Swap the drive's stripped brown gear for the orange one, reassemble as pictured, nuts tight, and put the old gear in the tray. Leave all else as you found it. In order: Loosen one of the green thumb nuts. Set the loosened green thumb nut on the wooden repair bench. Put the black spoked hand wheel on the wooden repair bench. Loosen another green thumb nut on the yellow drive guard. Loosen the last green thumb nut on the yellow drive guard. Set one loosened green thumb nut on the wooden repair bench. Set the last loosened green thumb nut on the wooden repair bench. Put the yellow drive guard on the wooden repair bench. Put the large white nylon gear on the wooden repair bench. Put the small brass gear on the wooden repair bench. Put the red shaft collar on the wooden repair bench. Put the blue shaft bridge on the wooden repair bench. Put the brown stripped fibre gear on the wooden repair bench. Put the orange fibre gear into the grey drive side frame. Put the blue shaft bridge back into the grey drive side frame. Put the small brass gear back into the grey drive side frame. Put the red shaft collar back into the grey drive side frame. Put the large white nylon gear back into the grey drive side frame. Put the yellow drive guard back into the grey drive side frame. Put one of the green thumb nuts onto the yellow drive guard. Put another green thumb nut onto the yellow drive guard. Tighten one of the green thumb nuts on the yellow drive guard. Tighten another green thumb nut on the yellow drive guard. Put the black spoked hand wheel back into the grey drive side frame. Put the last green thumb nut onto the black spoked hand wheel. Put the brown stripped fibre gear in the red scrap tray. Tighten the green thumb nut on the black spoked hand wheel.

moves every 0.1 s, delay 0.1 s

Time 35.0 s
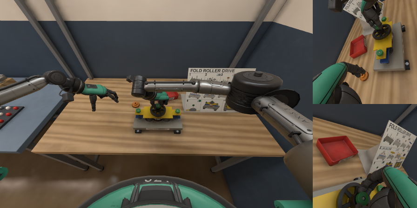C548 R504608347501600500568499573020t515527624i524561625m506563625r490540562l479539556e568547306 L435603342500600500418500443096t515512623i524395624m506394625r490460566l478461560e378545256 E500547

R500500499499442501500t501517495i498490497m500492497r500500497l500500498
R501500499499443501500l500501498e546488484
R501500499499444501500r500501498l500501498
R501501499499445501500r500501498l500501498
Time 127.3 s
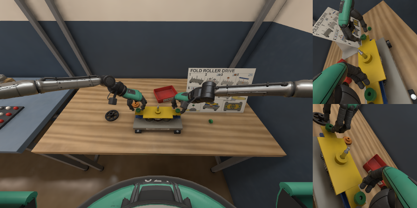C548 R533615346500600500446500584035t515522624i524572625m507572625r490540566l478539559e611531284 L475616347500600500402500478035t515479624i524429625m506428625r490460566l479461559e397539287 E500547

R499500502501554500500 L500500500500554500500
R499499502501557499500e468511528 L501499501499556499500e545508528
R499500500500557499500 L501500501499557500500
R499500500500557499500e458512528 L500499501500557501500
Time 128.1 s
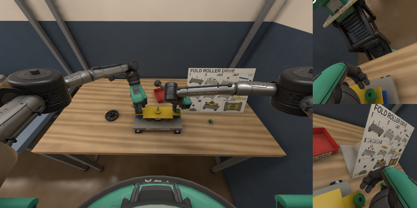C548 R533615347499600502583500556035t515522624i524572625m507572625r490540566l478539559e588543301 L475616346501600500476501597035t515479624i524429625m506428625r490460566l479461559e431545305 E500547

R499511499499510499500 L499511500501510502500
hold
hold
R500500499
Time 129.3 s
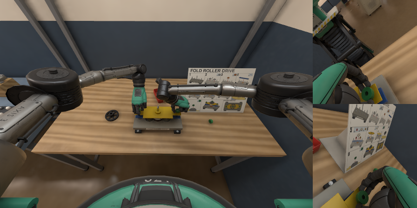C548 R533618346500600500594499534023t515527625i524565626m507565625r490540566l478539559e582547302 L475619347500600500499500600023t515474625i524435625m506436626r490460566l479461559e437546306 E500547

Rt501507498i499497499m500498499r500500499 Lt501494499i500501500m500502499
Rt501514496i499494498m500495498r500500497l501500497 Lt501486497i499503499m500505498r500500498l500500498
Rt502518495i499491497m500493497 Lt502482495i499505498m500507497r500500497l501500497
R500500500500489500500r500500497 L500500500500489500500t501486496i499505498m500506497
R500499500500468501500m499493498r500500497l501501497e520487494 L500500499500468500500i499506498m500507497r500500497l501499497
R501499500500451501500 L499500499500452500500r500500497e460500490
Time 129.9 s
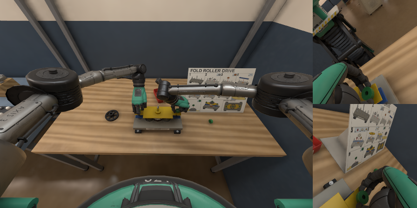C548 R533618346500600500592499540021t515529624i524564625m506564624r490540563l479539557e583547302 L475619347500600500494500600020t515471624i524436625m506436626r490460563l479461557e436546305 E500547

R501499500500446500500r500500497 L499500499500446500500t501486496m499508497l500500498
R500500500500445500500r500500497l500500498 L500500499500445500500t502484495i499507498r500500497l500500498
R500500500500445500500e538485476 L500500500500444499500t503482495m499509497l500500498e447496477
R501500500499445500500t501517495r500501497l500500498 L499500500501444499500i499507498r500499497l500499498
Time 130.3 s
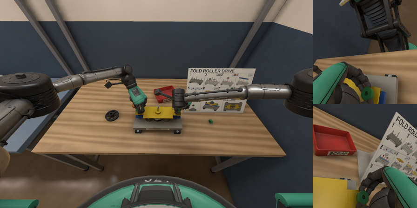C548 R533618346500600500541500591020t515528624i524564625m505564625r490540560l479540554e597540296 L475619347499600500429499570020t514472624i524437625m506437625r490460560l479460554e419547300 E500547

R501500499499445501500e529484476 L499500500501445500500l500499498
R501500499499449501500 L500500499500449499500
R500501499500455501500i498491498r500501499l500501499e510482489 L500500499500455499500i498508498r499499499l500499499e475481483
R500501499499460501500 L499500500501459500500
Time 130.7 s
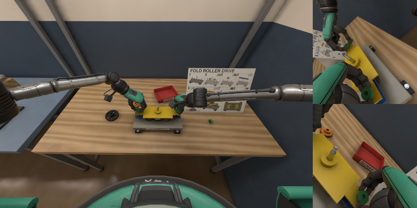C548 R533618346501600500465500594020t515529624i524565625m505564625r490541557l479540552e609533287 L475619347499600500400499500020t515471624i524436625m506437625r490459557l478459552e401543290 E500547

R501500499499466501500e491471506 L499500500501465500500e493485495
R502500500500473501500t502515496r499501499l500501499e491480506 L499500500501472500500r500499499e498477499
R501500501500477500500e498500502 L499501500501476500500e503471503
R500501501499478500500e507521496 L499501499500478500500
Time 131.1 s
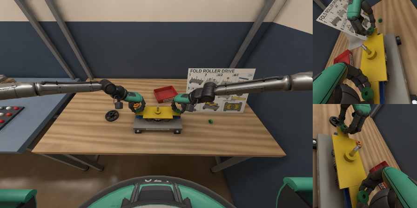C548 R533618346500600501424500565020t515530624i524565626m505565625r490542556l478541551e607524288 L475619347499600500413500451020t515471624i523436625m506437625r490458557l478458551e396534287 E500547

R500501500499478500500 L499500499499478500500
R500501500500473500500e506537495 L500501499499473501500
R499501500500467500500e500540499 L499501500500467501500
R500501499499463500500 L499500500501462500500
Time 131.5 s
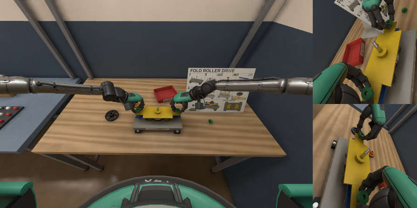C548 R533618346501600501407500537020t515529624i524564626m505564625r490542556l478542551e609534286 L475619346499600499434499425020t515471624i523436625m505437626r490458556l478458551e397530287 E500547

R500501499499456500500 L499500500501456500500e508519507
R500501500499449500500 L500500501501449500500t501483495i499509497
R500501500500446500500 L500500501500445500500e529514522
R500500499500445500500 L500500500500444500500
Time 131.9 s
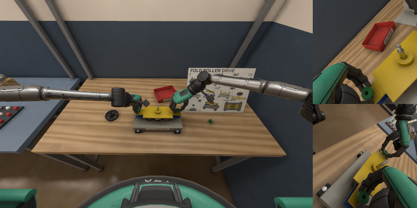C548 R533618346500600500403500476020t515529624i524564626m505564625r490542556l478542551e602544292 L475618347500600500489500401020t515471624i523436625m506437625r490458556l478458551e400537290 E500547

R500500499499445499500 L500500500500445501500e541514524
R499500500499444499500 L500500500500445501500
R499500500500444499500e450495519 L500499500500445501500
R500500499500446498500 L500499499499446501500
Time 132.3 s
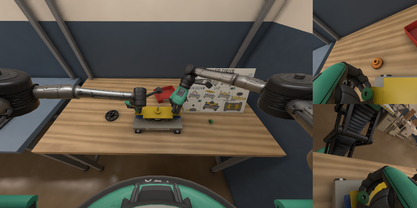C548 R533618346499600500449500414020t514529624i524564626m505564625r490542556l478542551e583547302 L475619347501600501563500423020t514472624i524437625m506437625r490458556l478458551e414544299 E500547

R500499499500463498500 L500499499499462501500e528512508
R500499500500484498500 L500500499499483501500
Rt500517495r500501500
hold
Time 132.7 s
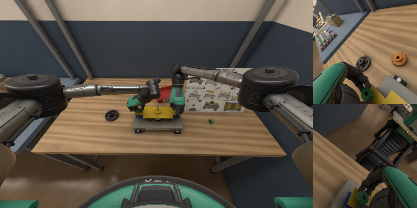C548 R533618346499600500499500400020t515528624i524563625m505563625r490542556l478542551e571545305 L475618346500600500594501466020t514472624i524437625m506437625r490458556l478458551e426549302 E500547

hold
hold
hold
hold
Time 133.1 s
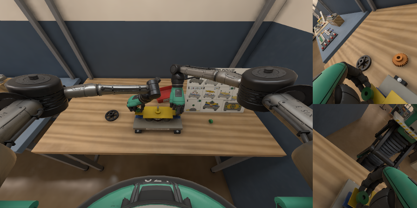C548 R533618346500600500499500400020t514528624i524563625m505564625r490543556l478542551e571545305 L475619347499600500594501466020t514472624i524437625m506437625r490458556l478458551e426549302 E500547

hold
Rt501510497i499495498m500496498 L499500498500501500500t502489497i499504499m500505498
R500499499500502500500t500502500i500499500m500499500 L499499498500502500500t500498500i500501500m500501500
R500497499500504500500t500499500i500501500m500501500 L500497499500504500500t500501500i500499500m500499500
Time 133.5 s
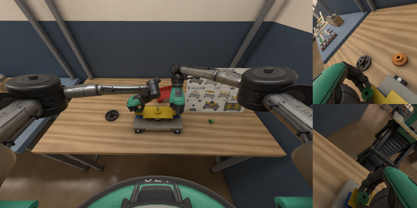C548 R533618346500600500499500400021t514528624i524564625m505564625r490543556l478542551e571545305 L475618346499600500594501465020t515472624i524436625m506437626r490458556l478458551e426549302 E500547

R500493499500507500500t500499500i500502500m500501500 L500494499500507500500t499502500i500499500m500498500
R500491500500512500500t500498500i500502500m500502500 L500491499500512500500t499502500i500498500m500498500
R500492500500519500500t500498500i500503500m500503500e514495496 L500491499500519500500t499502500i500498500m500497500
R500496500501534500500t501495500i500506500m500506500r500499502l500499502e526496493 L500495500500534500500t500505500i500494500m500493500r500501502l500501502
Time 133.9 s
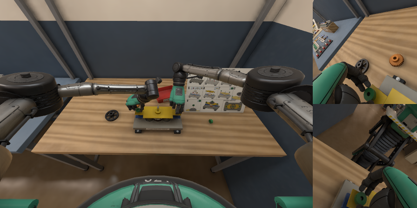C548 R533615346500600500485500401025t514526624i524566626m505566625r490543556l478542551e573545305 L475616346500600500588500453025t514474625i524434625m506435626r490458556l478458551e423547302 E500547

R501498500501548500500r500497504l500499503e541498487 L500498501500548499500i500495500r500501504l501502503
R501500499500555501500t501497500m501504500r500498507l501498506 L499500500500555500500t501503500r500503505l501503504
R500500499500557501500r500500504l500499504e551498475 L500500499500557500500r500501506l501501505e458484477
R500499499501557501500r500500503 L500499499500557499500m501500500
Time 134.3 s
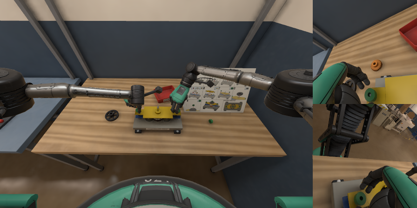C548 R533615346501600500426501432035t514522625i524571626m506572625r490541561l478540555e588544300 L475616346499600500538500408035t514478625i524429625m506428626r490460561l479461555e410541297 E500547

R500499499501557501500r500500502l500500502e545490470 L500499499499556499500r500499503l500500503e466485475
R500500499501554501500 L499500499499553499500r500500502
R500500500501550501500r500500502e527481478 L499500500499550499500r500500502l500500502e485480487
R500500500501542501500r500500502l501500501 L499500501500543499500
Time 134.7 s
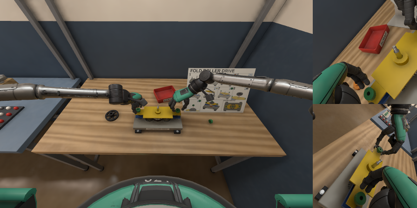C548 R533615346501600500400501505036t515521625i524571626m506572625r490541564l478540558e606540289 L475616346499600499462499408035t515479625i524429625m507428626r490460565l479461558e397535288 E500547

R500499500501534501500l501500501 L499498502500534499500e502480501
R500500500501528500500 L499499501500528499500
R500499500501526500500l500499501e498475501 L500499501500526499500
R500499499500526500500 L500500501500526499500e499515500
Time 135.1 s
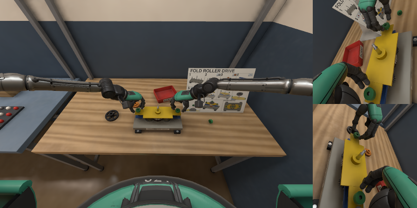C548 R533615346501600501414500551036t515521625i524571626m506572625r490541565l479540559e611532285 L475616346499600500423499436035t515479625i524429625m507428626r490459566l479461560e397528287 E500547

R500499499500527500500 L501499501500527499500e495530497
R499501499500527500500e502503500 L500501499499528499500e497536497
R499499501500527500500 L500499500500528499500e502531500
R500498501500530500500 L500499500500530500500
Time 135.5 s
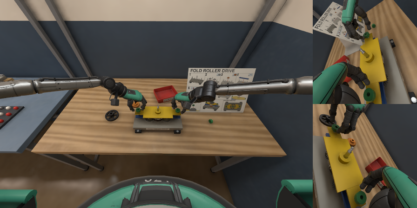C548 R533615346500600500439500580036t515521625i524571626m506572625r490541566l478539559e610528285 L475616346500600500404500470035t515479625i524429625m507428626r490459566l479461560e396537287 E500547

R501501500500541500500 L500500499500540500500
R500500501501551500500e483513517 L501499500500551500500
R499499501501556500500 L501500501500556499500
R499499501501557499500 L501500501499557500500e549505528
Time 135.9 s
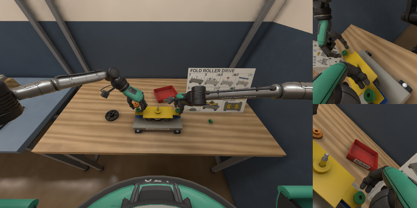C548 R533614346499600500497500600036t515521625i524571626m506572625r490541566l478539559e608533288 L475615346500600501405500531035t515479625i524429625m507428626r490459566l479461560e403545292 E500547

R499500500500558499500 L500500500499557501500
R499500499500558499500e457514526 L500499500500558501500e555495523
R499501498500557499500 L500500500500557501500
R499501499500552499500 L500500501501552501500e544494512
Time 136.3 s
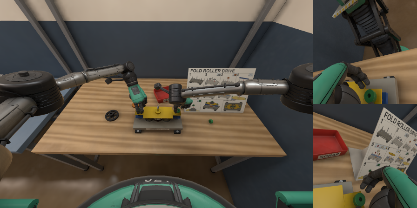C548 R533614346499600501572500570036t515521625i524572626m506572625r490541566l478539559e593538299 L475615346501600500459501591035t515479625i524429625m507428626r490459566l479461560e424546302 E500547

R499507499499534499500 L500506501501534502500
R499511499499515499500 L499510501501516502500
R500509498499504500500 L499508500
R500502499499501500500
